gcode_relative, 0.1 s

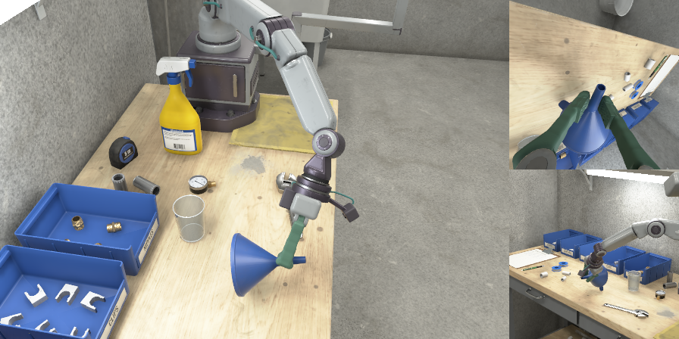R 596 259 95, 57 -24 -79, 81 -3 59, 16. Camera 1077 279 714, -75 -12 -65, -16 99 0

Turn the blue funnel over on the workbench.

G91 G1 X-5.8 Y-1.4 Z-5.0 A-3.1 B1.6 C2.0 S0.0
